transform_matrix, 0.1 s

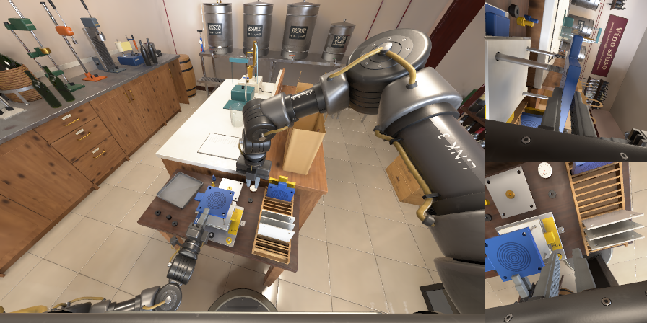R 496 -37 1120, 0 0 -100, -30 -95 0, 19. L 451 151 978, 97 -25 0, 0 -1 100, 14. Base. Head 0 46. Camera 131 1 1617, 70 0 -72, 0 -100 0
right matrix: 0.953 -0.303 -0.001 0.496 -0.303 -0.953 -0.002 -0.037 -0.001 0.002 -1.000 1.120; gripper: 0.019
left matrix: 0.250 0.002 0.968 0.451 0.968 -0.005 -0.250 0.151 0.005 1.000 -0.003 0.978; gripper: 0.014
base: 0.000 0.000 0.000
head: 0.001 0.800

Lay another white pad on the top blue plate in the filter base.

right matrix: 0.857 -0.515 -0.002 0.483 -0.515 -0.857 -0.002 -0.049 -0.001 0.002 -1.000 1.112
left matrix: 0.259 0.002 0.966 0.450 0.966 -0.005 -0.259 0.152 0.005 1.000 -0.004 0.979; gripper: 0.000
head: 0.000 0.800
